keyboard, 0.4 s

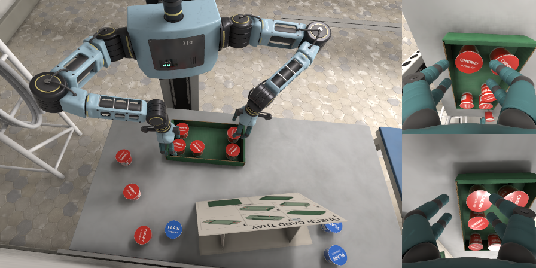R -114 842 425, 13 99 -2, 10 1 99, 63, tips 18 -39 131, 19 40 131, -19 40 131, -19 -40 131. L 165 844 506, -23 97 2, -6 1 -100, 63, tips 19 40 131, 19 -40 131, -19 -40 131, -19 39 131. Base. Camera 1799, 0 87 49, 100 -1 0

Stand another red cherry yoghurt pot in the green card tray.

R> a93 f2 s13 j3 L> d36 r10 s2 q6 l7
